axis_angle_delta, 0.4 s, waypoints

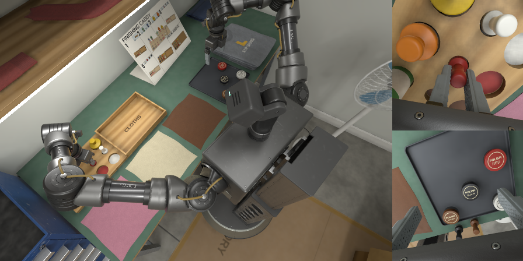R 507 -274 194, 0 0 -100, 10 -100 0, 110. L 572 509 52, 0 0 -100, -85 -53 0, 20. Base. Camera -23 351 958, 35 -30 -89, -71 -71 -4

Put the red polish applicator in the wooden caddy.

right position: 0.0 0.0 0.0
left position: 0.0 -0.1 0.0; gripper: 3.6
